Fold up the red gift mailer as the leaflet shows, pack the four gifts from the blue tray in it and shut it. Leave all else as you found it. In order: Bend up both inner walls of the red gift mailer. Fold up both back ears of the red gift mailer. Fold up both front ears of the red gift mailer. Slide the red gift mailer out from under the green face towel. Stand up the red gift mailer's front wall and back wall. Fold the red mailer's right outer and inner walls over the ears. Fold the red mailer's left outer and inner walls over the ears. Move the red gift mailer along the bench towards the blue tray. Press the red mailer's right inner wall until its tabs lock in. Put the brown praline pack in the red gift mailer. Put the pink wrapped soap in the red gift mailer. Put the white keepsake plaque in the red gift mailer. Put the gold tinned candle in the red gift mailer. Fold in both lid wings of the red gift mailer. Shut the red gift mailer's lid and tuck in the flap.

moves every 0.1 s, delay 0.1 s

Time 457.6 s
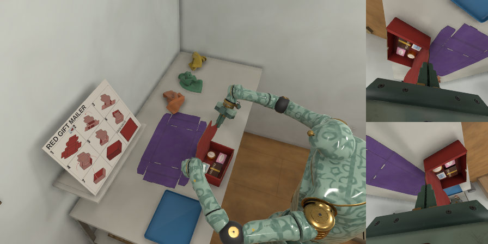C548 R546786498458582460570501428002e636765524 L515785435505582557400500509002e546751341

R504501494500520500500 L509501500499481499500
R504501493500519499500 L509501501499481499500
R503501493500519499500 L508501502499481499500
R503501493500519499500 L508501502499481499500
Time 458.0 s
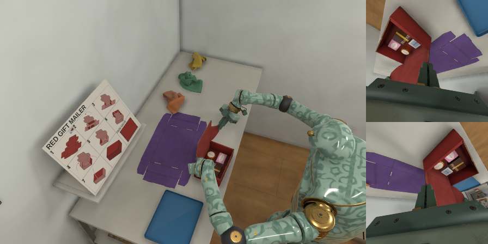C548 R548786495449582473547501412002e642766527 L519785435489582556402500481002e547749335

R502501493500520499500 L508501503499481499500
R501501493500520499500 L508501504499481500500
R501501493500519499500 L508501504499482500500
R500501493500519499500 L507501505500482499500
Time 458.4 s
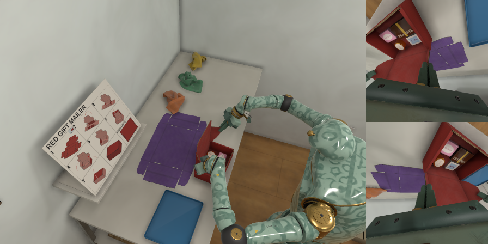C548 R549786492443582489520500402002e642765528 L522785436473582551411499454002e547745336

R500501493500519499500 L507501505500481499500e498488515
R499501492500520500500 L507501506499481500500
R499501493500520500500 L506501506499481500500
R498501493500520499500 L506501506499482499500
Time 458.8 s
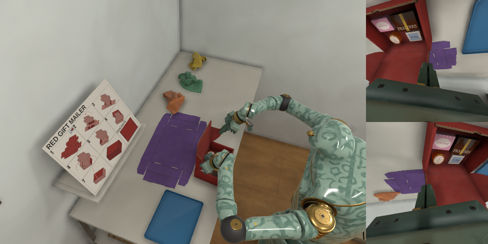C548 R549786488442581505492500400002e638763526 L525786438460582541428500431002e546741342

R498501493500519500500 L506501507500482500500
R498502493501519501500 L506501507500481501500
R498502493501519502500 L506502507501481501500
R499503493501518503500 L506503506502483503500
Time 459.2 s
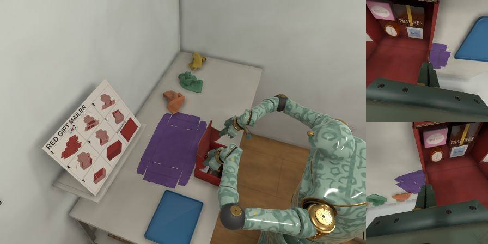C548 R549786485445580523461500408002e630759521 L528786441448581528453500412002e546735354

R501505493502515506500 L507504504503486505500
R505508494505510510500 L509507500505491510500
R509511495507505513500 L511510497507496514500
R511513495508502515500 L512512495508499516500
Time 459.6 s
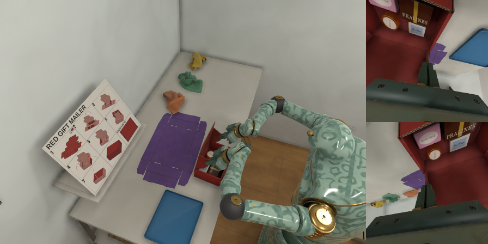C548 R550788482440572535448498414002e627760519 L531788441435572525466501406002e546734359

R511513496509501515500 L512513495508499516500
R511514496509500515500 L511514495508500516500
R510514496509500515500 L510515494507500516500
R509514497510499514500 L509515494507501515500
